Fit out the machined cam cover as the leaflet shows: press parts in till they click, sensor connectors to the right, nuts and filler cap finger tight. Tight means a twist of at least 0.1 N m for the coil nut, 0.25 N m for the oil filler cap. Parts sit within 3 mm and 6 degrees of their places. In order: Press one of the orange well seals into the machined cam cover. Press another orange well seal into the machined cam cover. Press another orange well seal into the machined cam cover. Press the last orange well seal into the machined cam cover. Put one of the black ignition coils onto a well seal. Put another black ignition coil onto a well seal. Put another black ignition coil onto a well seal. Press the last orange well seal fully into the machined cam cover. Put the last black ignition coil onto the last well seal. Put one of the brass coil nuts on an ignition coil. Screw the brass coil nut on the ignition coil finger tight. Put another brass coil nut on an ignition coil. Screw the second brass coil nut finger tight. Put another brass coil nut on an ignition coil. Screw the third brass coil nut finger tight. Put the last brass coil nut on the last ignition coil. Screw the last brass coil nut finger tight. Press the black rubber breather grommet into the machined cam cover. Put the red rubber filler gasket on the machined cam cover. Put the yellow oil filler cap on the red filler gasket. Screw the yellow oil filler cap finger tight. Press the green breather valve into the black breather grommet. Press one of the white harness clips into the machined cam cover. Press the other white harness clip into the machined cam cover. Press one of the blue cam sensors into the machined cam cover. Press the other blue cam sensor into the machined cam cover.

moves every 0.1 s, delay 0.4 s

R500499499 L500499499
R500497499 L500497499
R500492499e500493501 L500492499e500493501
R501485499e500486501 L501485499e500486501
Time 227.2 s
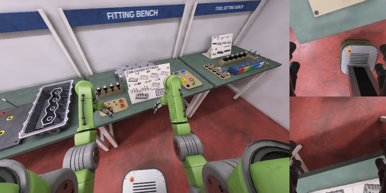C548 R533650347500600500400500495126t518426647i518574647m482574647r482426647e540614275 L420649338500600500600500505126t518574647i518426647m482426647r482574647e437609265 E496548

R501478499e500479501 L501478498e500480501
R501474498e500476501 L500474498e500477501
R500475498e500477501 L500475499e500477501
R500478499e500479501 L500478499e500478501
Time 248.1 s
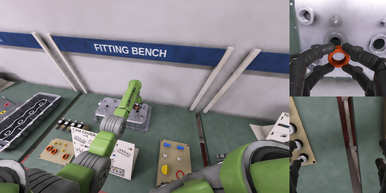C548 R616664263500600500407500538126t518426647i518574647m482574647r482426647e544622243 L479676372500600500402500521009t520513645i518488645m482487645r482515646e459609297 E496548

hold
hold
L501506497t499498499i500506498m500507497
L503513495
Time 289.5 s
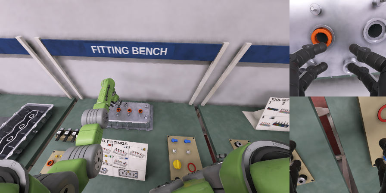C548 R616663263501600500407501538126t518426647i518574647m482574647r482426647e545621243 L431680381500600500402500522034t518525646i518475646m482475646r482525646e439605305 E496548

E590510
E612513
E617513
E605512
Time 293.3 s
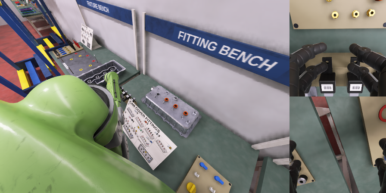C553 R608662174500600500456500590126t518426647i518574647m482574647r482426647e542620207 L435683377500600500433500575034t518525646i518475646m482475646r482525646e455620303 E538553

L464511496
L475508497501499501500
L488504499
L497500499
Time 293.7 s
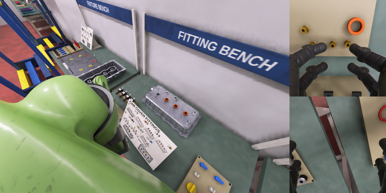C553 R608662174500600500456500590126t518426647i518574647m482574647r482426647e542620207 L414690376501600500431501573034t518525646i518475646m482475646r482525646e446622306 E538553

hold
hold
hold
hold
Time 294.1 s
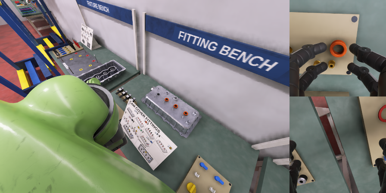C553 R608662174500600500456500590126t518426647i518574647m482574647r482426647e542620207 L402694375501600500431500572034t518525646i518475646m482475646r482525646e441622309 E538553

L501506500
L501513501
L501517501
L502518500500501500500
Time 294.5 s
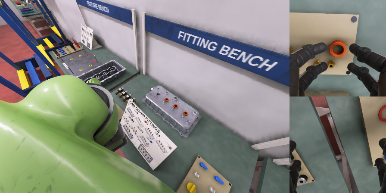C553 R608662174500600500456500590126t518426647i518574647m482574647r482426647e542620207 L402694375500600500431500572034t518525646i518475646m482475646r482525646e440622308 E538553

L501514500
L501509499
L500504499
hold
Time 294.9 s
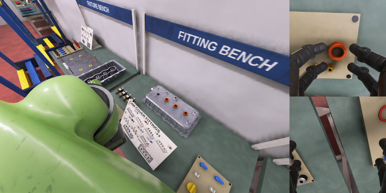C553 R608662174500600500456500590126t518426647i518574647m482574647r482426647e542620207 L402699375500600500431500572034t518525646i518475646m482475646r482525646e440623310 E538553

hold
Lt500498500i500502500m500502500r500498500
Lt500493500i500508500m500508500r500493500
Lt500499500i500502500m500503500r500498500
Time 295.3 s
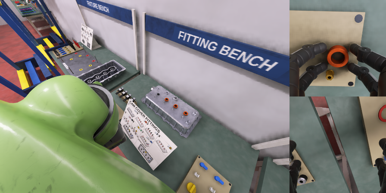C553 R608662174500600500456500590126t518426647i518574647m482574647r482426647e542620207 L402704375500600500431500573034t518525646i518475646m482475646r482525646e440624310 E538553

Lt500492498i500513496m500513496r500487496
Lt500497500i500503500m500503500r500497500
Li500503501m500503501r500498501
Li500501500m500501500r500499500
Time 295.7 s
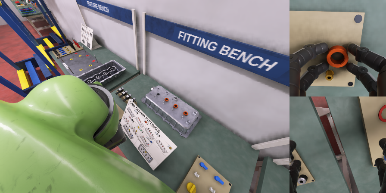C553 R608662174500600500456500590126t518426647i518574647m482574647r482426647e542620207 L402703376500600500431500573026t518521646i518479646m482479647r482522646e440624310 E538553

Lt500492497i500514495m500514495r500487495
Lt500490496i500516493m500516493r500484494
L501495499t500488495i500516493m500516493r500484493
L500490499t500488495i500517493m500515493r500484493
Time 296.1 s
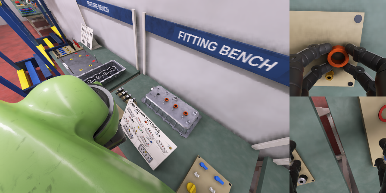C553 R608662174500600500456500590126t518426647i518574647m482574647r482426647e542620207 L402703376500600500431500573019t518518646i518483646m482484646r482517646e440624310 E538553

L500485499t500487494i500517492
L501484499i500518492m500515493r500483493
L501484499i500519491
L500487499t499486494i500521490m500516493r500482492
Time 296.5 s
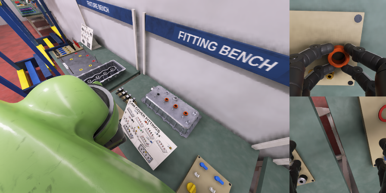C553 R608662174500600500456500590126t518426647i518574647m482574647r482426647e542620207 L403702375500600500431500573013t519516645i518486645m482489644r482513644e440624310 E538553

L500493499i500522489m500516492r500482491
Lt499485493r500481491
L500499499i500523489m500517492
Lt499484493i500523488r500480490
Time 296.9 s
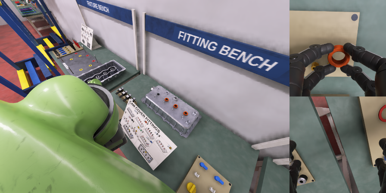C553 R608662174500600500456500590126t518426647i518574647m482574647r482426647e542620207 L402696376500600500431499573013t520516645i518486645m482490644r482512644e441623309 E538553

Li501524488m501518491r501479490
Lt498484492r501479489
Lt498483492i501525487m501519490r501478489
L501499499i501526487m501519490r501478489
Li501526486m501519490r501478488
hold
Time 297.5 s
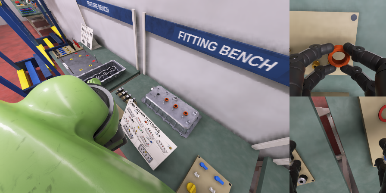C553 R608662174500600500456500590126t518426647i518574647m482574647r482426647e542620207 L402695375500600500431500573012t520515645i518487645m482490644r482512644e441622309 E538553

hold
L511495500
L524490502
L536485505
L546481507i501526486m501519490r501478489
L550480507i501526486m501519490r501478489
L551480508i501526486m501519490r501478488
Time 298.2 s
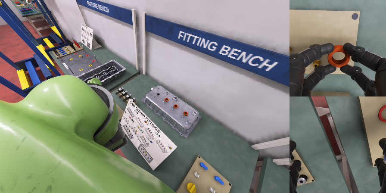C553 R608662174500600500456500590126t518426647i518574647m482574647r482426647e542620207 L405694376500600500431500573012t520515645i518487645m482490644r482512644e442622308 E538553

L551480508i501526486m502519490r501478488
L550480508i502526486m502519490r502478488
L551483508i502526486m502519490r502478488
L553487507i502526486m502519491r502478489
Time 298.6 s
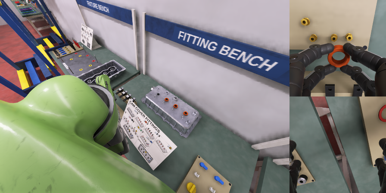C553 R608662174500600500456500590126t518426647i518574647m482574647r482426647e542620207 L423687378499600501431499573012t520515645i518487644m482490644r482512644e450621306 E538553

L553492508i502526486m502519491r502478489
L554495509i502526486m502519491r502478489
L554497508i502526486m502519491r502478489
L554498508i502526485m502519490r502478488
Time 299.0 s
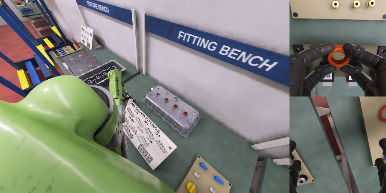C553 R608662174500600500456500590126t518426647i518574647m482574647r482426647e542620207 L445678382499600501431499573012t520515645i518487644m482490644r482512644e458618305 E538553

L554498508i502526486m502519490r502478488
L553497508i502526486m502519490r502478488
L553497508i502526486m502519490r502478488
L553497508i502526486m502519490r502478488
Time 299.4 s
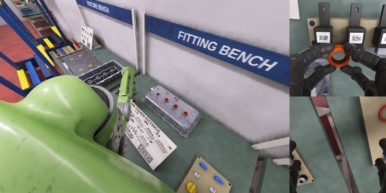C553 R608662174500600500456500590126t518426647i518574647m482574647r482426647e541620207 L469676385499600500431499573012t520515645i518487645m482490644r482512644e465615308 E538553

L553497508i502526486m502519490r502478488
L553497508i502526486m502519490r502478488
L552499508i502526486m503518490r502478488
L549501507i503526486m503518491r503478489
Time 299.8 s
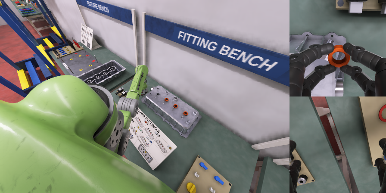C553 R608662174500600500456500590126t518426647i518574647m482574647r482426647e541620207 L493676389499600500431499573012t520515645i518487644m482490644r482512644e475612314 E538553

L539502506i503526486m503518491r503478489
L527503504i503526486m503518491r503478489
L513502502i503526486m503518491r503478489
Li503526486m503518491r503478489
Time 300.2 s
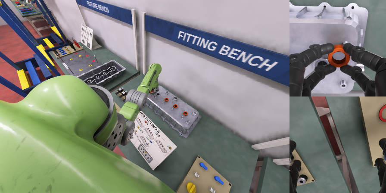C553 R608662174500600500456500590126t518426647i518574647m482574647r482426647e541620207 L517675392499600500431500573012t520515645i518487644m482490644r482512644e486607322 E538553

Li503526486m503518491r503478489
Li503526486m503518491r503478489
Li503526486m503518491r503478489
Li503526486m503518491r503478489
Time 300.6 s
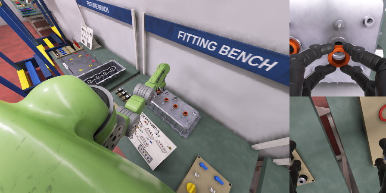C553 R608662174500600500456500590126t518426647i518574647m482574647r482426647e541620207 L530677394499600500431500573012t520515645i518487644m482491644r482512644e494603327 E538553

Lt497482491i503526485m503518490r503478488
L499500500i503526486m503518491r503478488
Lt498483492i503526486m503518491r503478489
L498499499i503526486m504518491r503478488
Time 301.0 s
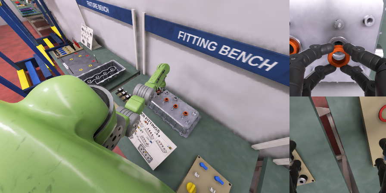C553 R608662174500600500456500590126t518426647i518574647m482574647r482426647e541620207 L530677394500600500431500573012t520515645i518487644m482490644r482512644e494603327 E538553

Li503526486m504518490r503478488
Li503526486m504518491r503478488
L500503499i503526486m504518491r504478488
L500511499i504526486m504518491r504478488
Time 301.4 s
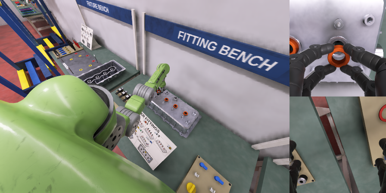C553 R608662174500600500456500590126t518426647i518574647m482574647r482426647e541620207 L530677395500600500431500573013t519515645i518487644m482490644r482512644e494603327 E538553

L500515498i504526486m504518491r504478488
L499514498i504526486m504518491r504478488
L499509499t499491496i502514494m502509496r502488495
Lt500501500i500501500m500501500r500499500
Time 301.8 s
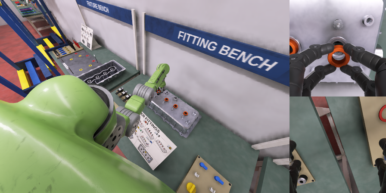C553 R608662174500600500456500590126t518426647i518574647m482574647r482426647e541620207 L530677395500600500431500573013t519515645i518487644m482490644r482512644e494603327 E538553

L499500499i500499500m500499500r500501500
Lt500501500i500499500m500499500r500501500
Lt500501500i500499500m500498500r500501500
Lt500501500i500499500r500501500
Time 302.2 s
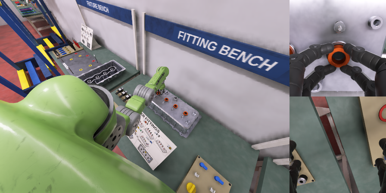C553 R608662174500600500456500590126t518426647i518574647m482574647r482426647e541620207 L530683394500600500431500573013t519516645i518486644m482490644r482512644e494605327 E538553

Li500500499m500498499r500501499
Lt499501499i500500499r500501499
L499497499
L498493499m500500501
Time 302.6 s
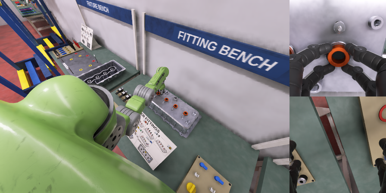C553 R608662174500600500456500590126t518426647i518574647m482574647r482426647e541620207 L530684394500600500431500573019t520518645i518483645m482488645r482514645e494606327 E538553

L498491499m500500501
L498491499
L498494499
hold
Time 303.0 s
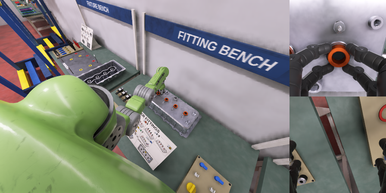C553 R608662174500600500456500590126t518426647i518574647m482574647r482426647e541620207 L530683394500600500431500573020t519519645i518483645m482486644r482516644e494606327 E538553

Lt500499500
Lt500505502i500498502m500499502r500503502
Li500500502m500501502r500501503
Li500501502
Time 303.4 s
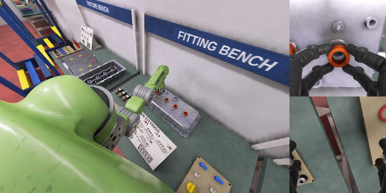C553 R608662174500600500456500590126t518426647i518574647m482574647r482426647e541620207 L529680394500600500431500573021t519520644i518483645m482486645r482516644e493605327 E538553

L499502498i500504501m500504501r500497501
L499505498i500505500m500505500r500495500
L500507499i500506500m500506500r500494500
L499506500i500506500m500501500r500494500
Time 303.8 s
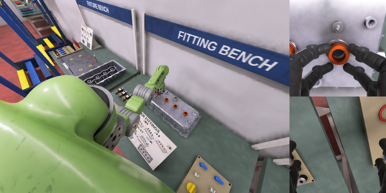C553 R608662174500600500456500590126t518426647i518574647m482574647r482426647e541620207 L529680394500600500431500573026t519523646i518481646m482485646r482518646e493605327 E538553

L498504499i500505500r500494500
Li500501499m500499499r500494499
L498504499i500501499r500493499
Li500504498m500502499r500496498
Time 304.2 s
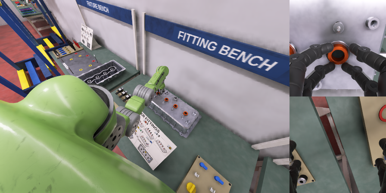C553 R608662174500600500456500590126t518426647i518574647m482574647r482426647e541620207 L530682394500600500431500573022t519524646i518486647m482489647r482514647e494605327 E538553

Lt500491498i500516494m500514495r500485494
Lt500483494i500528487m500526487r500474486
Lt500479491i500535480m500533481r500467479
Lt500486493m500531481r500466479
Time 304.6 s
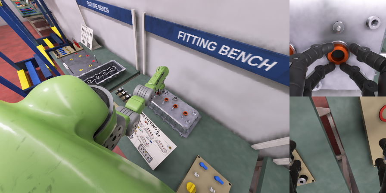C553 R608662174500600500456500590126t518426647i518574647m482574647r482426647e541620207 L530682395500600501431500573022t519525646i518486647m482489647r482511648e494605328 E538553

Lt499490495
L497502500t499491496
L497498500
L495493499t499492497i500531482m500528483r500467481
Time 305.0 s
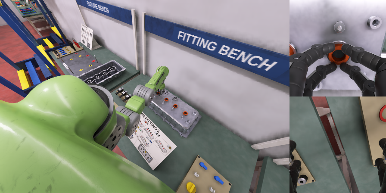C553 R608662175500600500456500590126t518426647i518574647m482574647r482426647e541620207 L530682395500600501431500573008t519512643i518488647m482491646r482512647e494605328 E538553

L489486498t499500500i500516491m500513492r500482490
L479479495t499511503i500495498m500491499r500505498e488504491
L463483488t500520505i500483500m500473504r500519500
L454489485t500516504i500478502r500521501
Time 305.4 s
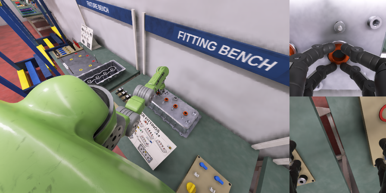C553 R608662174500600500456500590126t518426647i518574647m482574647r482426647e541620207 L530682394500600500431500573007t520512642i518488647m482492646r482512648e493605327 E538553

L450496485i500485502m500480503r500514501
L450498486i500494501
L450499486i500499500m500497500
L451499485m500501500
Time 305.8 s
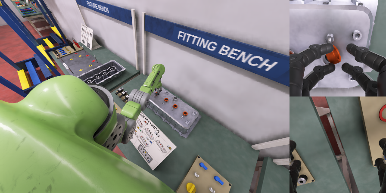C553 R608662174500600500456500590126t518426647i518574647m482574647r482426647e541620207 L519675391500600501431499573027t519524646i518481646m482483645r482519646e488608322 E538553

L450499484
L450501484
L450503485
L456503487
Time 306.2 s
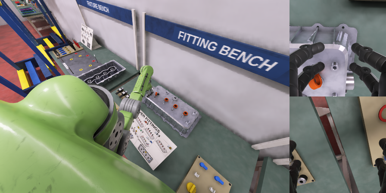C553 R608662174500600500456500590126t518426647i518574647m482574647r482426647e541620207 L497675386500600501431500573041t519528647i518471647m482470647r482529646e476613312 E538553

L467503490
L479502494
L490501497
hold
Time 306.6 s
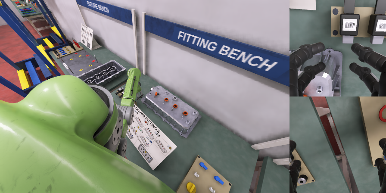C553 R608662174500600500456500590126t518426647i518574647m482574647r482426647e541620207 L476675380501600501431500573041t519529647i518471647m482471647r482529646e468616304 E538553

hold
hold
hold
hold
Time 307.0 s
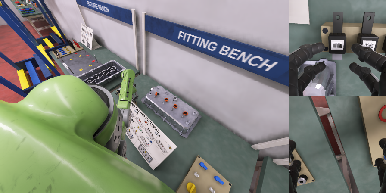C553 R608662174500600500456500590126t518426647i518574647m482574647r482426647e542620207 L468676378500600500431500573041t519529647i518471647m482471647r482529646e465617301 E538553

L500499498
hold
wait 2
L499506499
L498513499
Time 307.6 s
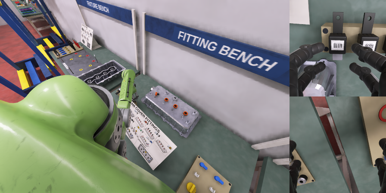C553 R608662174500600500456500590126t518426647i518574647m482574647r482426647e542620207 L468676378500600500431500573041t519529647i518471647m482471647r482529646e465617301 E538553

L498516499
L499516499
L500513499
L500509499
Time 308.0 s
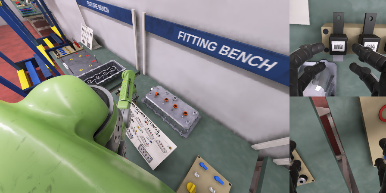C553 R608662174500600500456500590126t518426647i518574647m482574647r482426647e541620207 L468678377500600500431500573041t519529647i518471647m482471647r482529646e465618301 E538553

L500505499
hold
hold
Lt500497500i500503500m500503500r500498500
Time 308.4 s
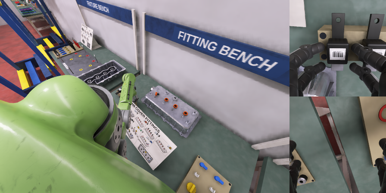C553 R608662174500600500456500590126t518426647i518574647m482574647r482426647e542620207 L468685377500600500431500573041t519529647i518471647m482471647r482529646e465621300 E538553

Lt500491500i500508500m500508500r500492500
Lt500488500i500512500m500512500r500488500
Lt500495500i500511500m500511500r500489500
Lt500495498i500508497m500505498r500495498
Lt500485493i500522490m500516492r500485492
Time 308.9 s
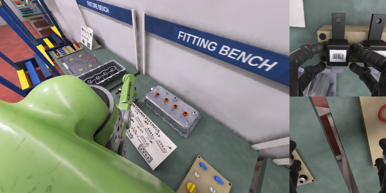C553 R608662174500600500456500590126t518426647i518574647m482574647r482426647e541620207 L468686377500600500431500573038t519527647i518473647m482473647r482528646e464621300 E538553

Lt500475488i500533483m500527485r500473485
Lt500473487i500535482m500528485r500472485
L500497499m500527486r500473486
L500492499i500535482r500474487
